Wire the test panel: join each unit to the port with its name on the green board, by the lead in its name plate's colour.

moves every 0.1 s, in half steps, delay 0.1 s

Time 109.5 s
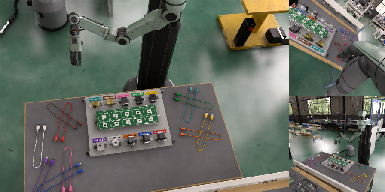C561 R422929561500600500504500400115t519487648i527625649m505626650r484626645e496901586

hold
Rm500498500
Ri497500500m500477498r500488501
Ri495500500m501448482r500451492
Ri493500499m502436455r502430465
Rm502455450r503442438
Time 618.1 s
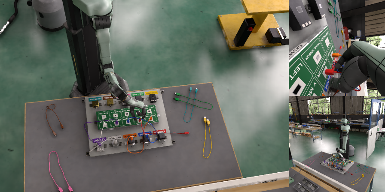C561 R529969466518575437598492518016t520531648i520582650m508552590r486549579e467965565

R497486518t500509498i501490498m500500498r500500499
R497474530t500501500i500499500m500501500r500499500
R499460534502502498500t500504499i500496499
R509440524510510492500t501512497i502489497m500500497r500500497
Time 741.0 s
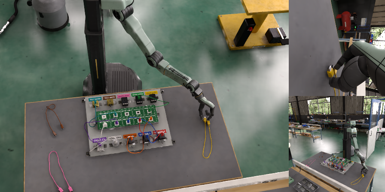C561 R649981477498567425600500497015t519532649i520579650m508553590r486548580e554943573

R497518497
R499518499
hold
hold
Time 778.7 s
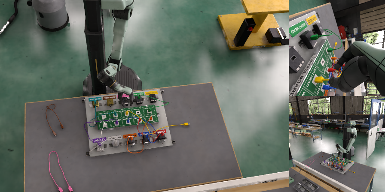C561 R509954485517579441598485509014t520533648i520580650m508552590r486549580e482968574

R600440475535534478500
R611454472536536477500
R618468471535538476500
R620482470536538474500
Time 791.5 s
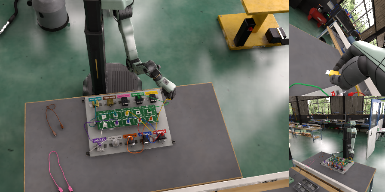C561 R576944497515591462587469461004t520539648i521571650m508554576r486551568e516966575

R433538566467464529500
R437552559467464529500
R446564551465466527500
R458574540467468526500
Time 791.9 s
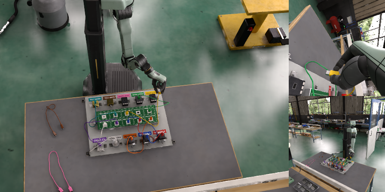C561 R563949510510582444597480489004t520539648i521571650m508554576r486551568e506976591

R472570529474472522500t502512497i502487496
R484554515483480516500t501508498i501492497
R493532507490490510500t501506499i501493498
R499514501m500500501
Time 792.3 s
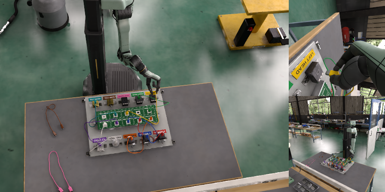C561 R554965517512568428599500516004t520539649i521571650m508554576r486551568e498981609

R500502500
R500500500501500501500r500500501
hold
hold
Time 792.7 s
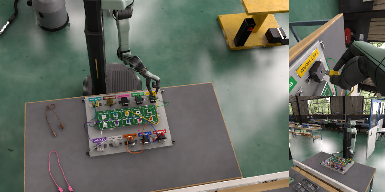C561 R554966517512567427599502517005t520538649i521571650m508554576r486551568e498982610

R500510500504502499500
R500520497507504499500
R500518497
R500510500
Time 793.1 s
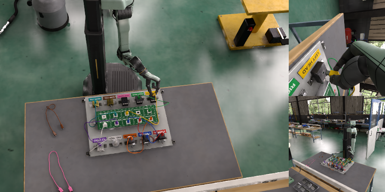C561 R554969517511569429599501516005t520538649i521571650m508554576r486551568e498982610

R500506503
R501506501
R500506500
R500504500
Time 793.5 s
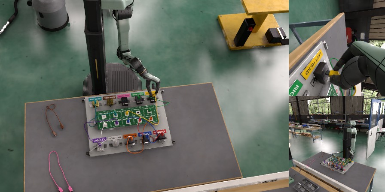C561 R554971517510570429599501515005t520538649i521571650m508554576r486551568e497982612

R500502500
hold
hold
R499504499t502508498i501492498m500500499r500500499
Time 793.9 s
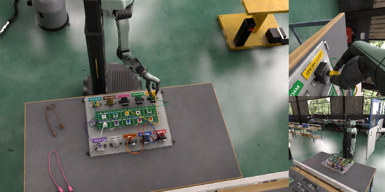C561 R554971517510569429599501515005t520539649i521571650m508554576r486551568e497982612

hold
R497506500t502509497i501491497
R497508500t502511497i502489496
R497506500501500501500t502512497i502487496
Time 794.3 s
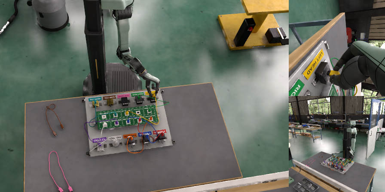C561 R554972517511569429599501516004t520539649i521571650m508554575r486551568e497982613

Rt502514496i502486495
Rt503515495i503484494
Rt503517495i503482494
hold
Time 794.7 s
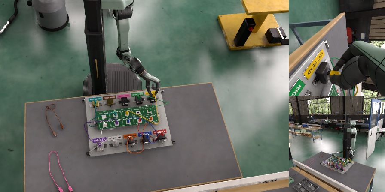C561 R554972517511569429599501516003t520540648i521571650m508554575r486551568e497982613

R499506496500498500500
R497508494t503516495
R496508496501498501500
R496508498501496501500
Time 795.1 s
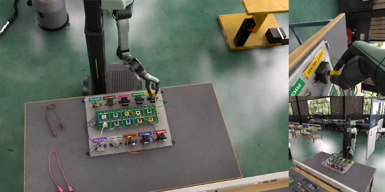C561 R554972517512569429599501517003t520540648i521571650m508554575r486551568e497982612

R496510498501496501500
R497510500501496501500
R501508499
hold
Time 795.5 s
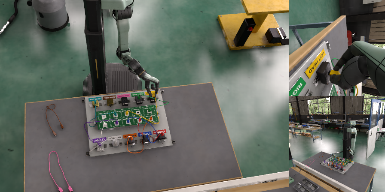C561 R553972517514569429598501520003t521540648i521571650m508554575r486551568e497982612

R499506496
hold
hold
R497508497
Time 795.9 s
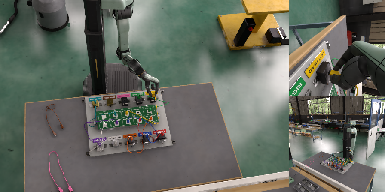C561 R554973517514569429598501520003t521540648i521571650m508554575r486551568e497982612

R497510497
R497512497
R499512496501498501500
hold
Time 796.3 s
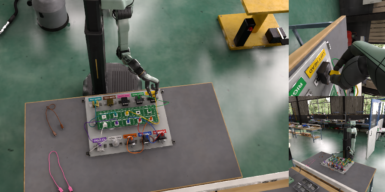C561 R553973517514569429598501521003t520540648i521572650m508554575r486551568e496982612

hold
R499512496
R497514494t504525491i505472488m500500501
R496516496t505533486i507464483
R496520496i507463482
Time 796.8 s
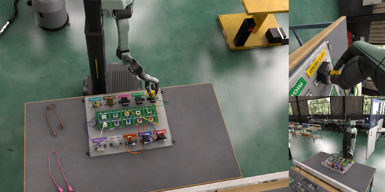C561 R553973517515569429598501521002t520541648i523572651m508554576r486551568e496982612

R495522494t505532486i506462481
R495522491t504533485i507463482
R495524491
hold
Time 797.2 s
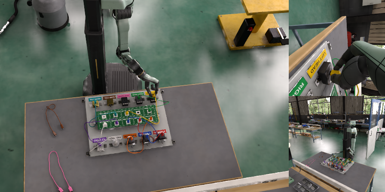C561 R553974517515569429598500521001t519542647i521572650m508554576r486551568e496982613

hold
hold
R495522491
R495524491
R492524491
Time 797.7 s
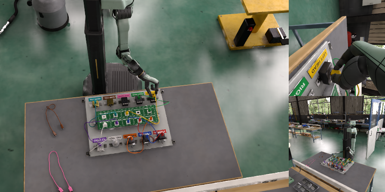C561 R553974517515569429598500521001t518544647i521573651m508554576r486551568e496982613

R492524491
R493522490503502503500
R493522490
hold
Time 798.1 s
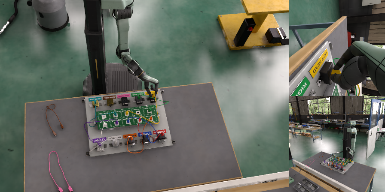C561 R553975517516569429598500522001t518544647i521574651m508554576r486551568e496982614

hold
R493512490t503516495i504479493
R493502490t501500500i500499500
R495502491t500499500i499500500
Rt499499500
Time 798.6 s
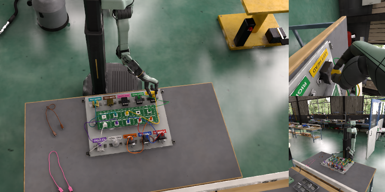C561 R552975517515569430598500521002t519544647i522576651m508554576r486551568e496982613

Rt499499500i500498499
Rt499498500i500498499
Rt499495500i500502499m500500501r500500501
Rt501491501i500504498m500501504r500498505
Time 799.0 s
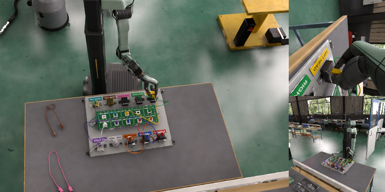C561 R552975516514570430598501521005t518542647i520579651m508554576r486551568e496982613

Rt501495501i500500498m500501505r500499506
Rt501495501i500500499m500498508r500499506
Rt501494501i500502500m500498507r500499506
Rt501492501i499505501m500500503r500499505
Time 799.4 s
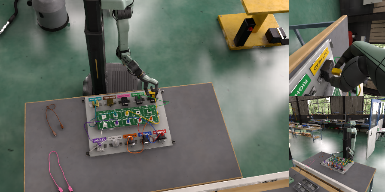C561 R552975516514570430598501521013t519535648i520581649m508553584r486550574e496982613

Rm500500503r500499504
Ri499502500
Rm499500503
Ri500499500
Rm500500502
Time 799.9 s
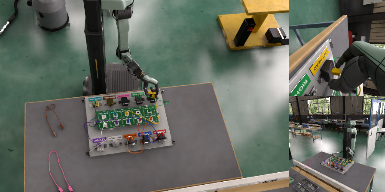C561 R552975516514570430598501521022t519527649i519586650m508553588r486548579e496982613

Rm500500501
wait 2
E497500
E478500
E449500
E420500
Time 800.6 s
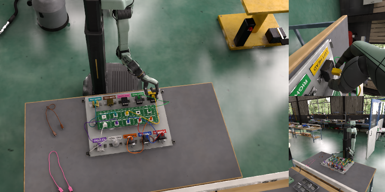C561 R552975516514570430598501521022t519527649i520586650m508552589r486548579e496982613

E405500
E411500
E437500
hold
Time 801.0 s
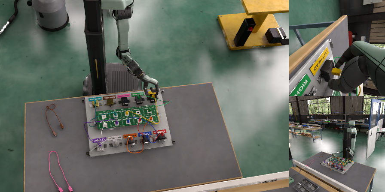C561 R552975516514570430598501521022t519527649i520586650m508552589r486548579e496982613

hold
hold
hold
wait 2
R500494506
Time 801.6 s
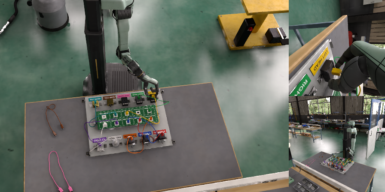C561 R552975516514570430598501521022t519527649i520586650m508552589r486548579e496982613

R497488516
R492478527
R482470530
R464462516500504500500
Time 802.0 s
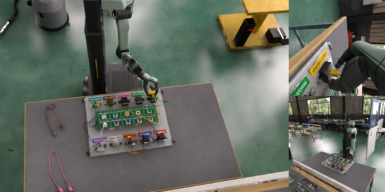C561 R551972519514570430598501521022t519527649i520586650m508552589r486548579e496982614

R443458495500508500500
R422456473500512500500
R410454459502514501500
R404450453502516501500
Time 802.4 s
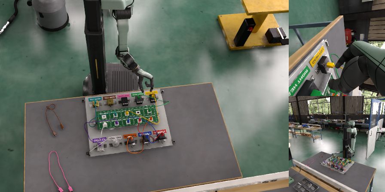C561 R541965520512569429599501517022t519527649i520586650m508552589r486548579e495982610

R401452450500518500500
R401454450500518500500
R400456452499518502500
R398458451499518502500
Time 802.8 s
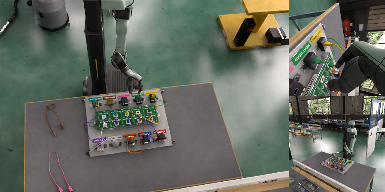C561 R517953508503570428600500504022t519527649i520586650m508552589r486548579e490978595

R399460449500520500500
R399462449500520500500
R398466451499518502500
R403474455499516502500
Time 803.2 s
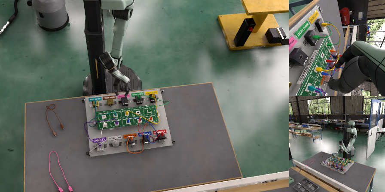C561 R494944497493570429599499490022t519527649i520586650m508552589r486548579e480972582

R409480457500516500500
R431488466500512500500
R455494477499508502500
R480498490
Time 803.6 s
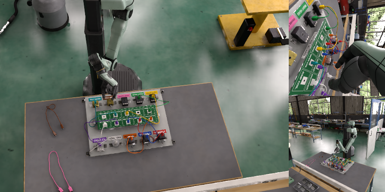C561 R474939488486570430598499480022t519527649i520586650m508552589r486548579e471967575

R494498498
hold
hold
hold
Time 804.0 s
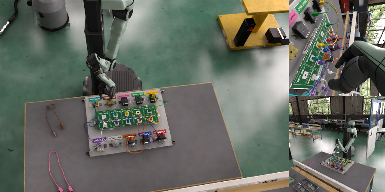C561 R471939487484570430598500478022t519527649i520586650m508552589r486548579e469966574

B500500506
B500500515
B500500527
R502500501 B500500537
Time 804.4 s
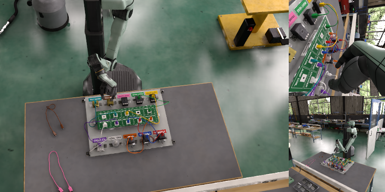C561 R476939487486570430598500481022t519527649i520586650m508552589r486548579e471966574

R504500501 B500500545
B500500551
B500500556
B500500560
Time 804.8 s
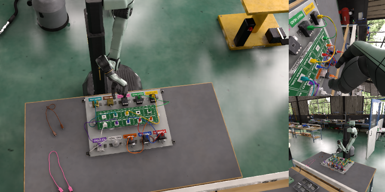C561 R496939489497570428600500495022t519527649i520586650m508552589r486548579e478966575

B500500562
B500500561
B500500558
B500500553
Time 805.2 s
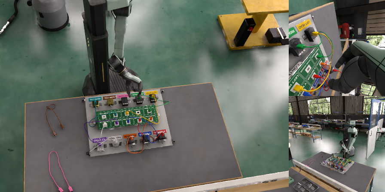C561 R522939496510570429599500514022t519527649i520586650m508552589r486548579e487966577

B500500546
B500500539
B500500530
B500500519
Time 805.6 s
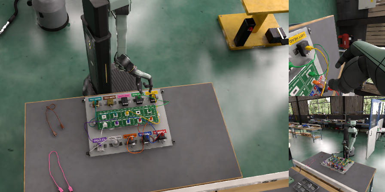C561 R539939504520570431596500528022t519527649i520586650m508552589r486548579e494966579

R499500499 B500500508
B498500499
B496500491
B493500483
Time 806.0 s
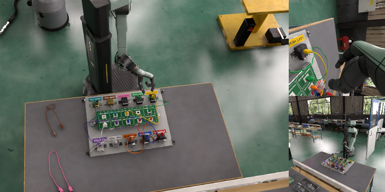C561 R541939505521570431595500530022t519527649i520586650m508552589r486548579e495966580

B490500476
R496500498 B487500470
B484501465
B481501459
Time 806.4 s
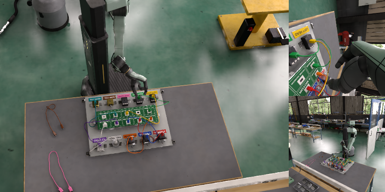C561 R526939497515570430598500522022t519527649i520586650m508552589r486548579e488966576

B479501454
B477501449
R498498499500502500500 B475501445
B473502441
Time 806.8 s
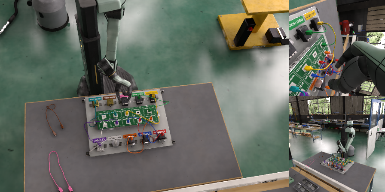C561 R498939486505570429600500507022t519527649i520586650m508552589r486548579e473966570

B472502438
B471502437
B471502436
B471502434
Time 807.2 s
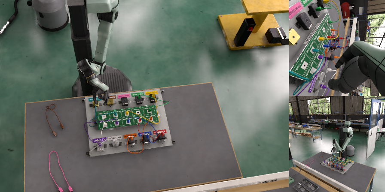C561 R458939477490570429599500486022t519527649i520586650m508552589r486548579e451966565

B470502434
B470502435
R499500502 B472502437
B473502439
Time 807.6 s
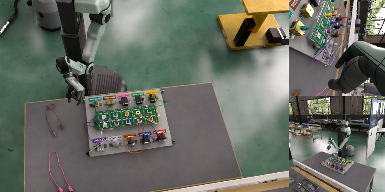C561 R416939477476570433594500466022t519527649i520586650m508552589r486548579e428966565

B474502443
B475502447
B478502451
B480501456
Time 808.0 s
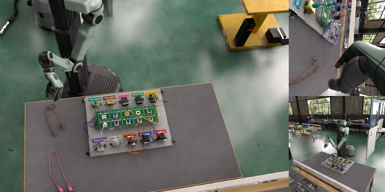C561 R381939485464570438587500450022t519527649i520586650m508552589r486548579e407966568

B482501461
B485501466
R502500500 B488501471
B491501478
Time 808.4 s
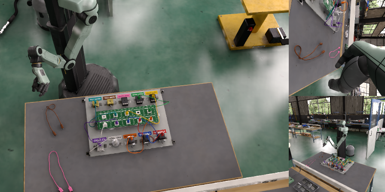C561 R359939492457570442580500440022t519527649i520586650m508552589r486548579e393966573

B494501485
B497501492
hold
R502500500
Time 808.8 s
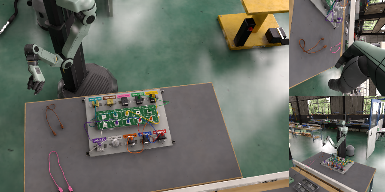C561 R352939495455570444578500438022t519527649i520586650m508552589r486548579e389966575

hold
hold
R502498500t500501500i500498500 B500500500
R509494493499504496500t500504500i501495500
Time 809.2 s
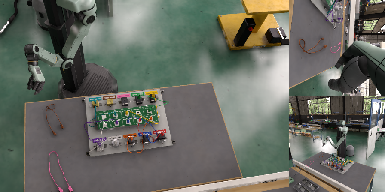C561 R352939495455570444578500437022t519527649i520585650m508552589r486548579e389966575

R516488484501508490500t500505500i501493500
R526484470501516480500t500505500
R537484461502524467500t500504499i500494499
R543492458501530462500t501514497i502486496m500500497r500500498
